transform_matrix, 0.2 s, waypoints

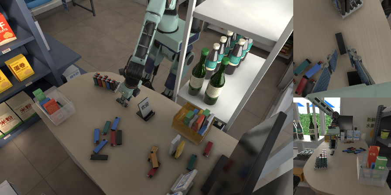R 569 224 50, 4 -30 -95, -99 -15 1, 34. Base. Camera 923 776 866, -43 -47 -77, -74 67 0
matrix: 0.142 -0.989 0.039 0.569 -0.942 -0.147 -0.301 0.224 0.303 0.006 -0.953 0.050; gripper: 0.034
base: 0.000 0.000 0.000

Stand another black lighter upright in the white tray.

matrix: 0.133 -0.989 0.062 0.569 -0.895 -0.147 -0.420 0.227 0.425 0.000 -0.905 0.041
base: -0.001 0.000 0.000
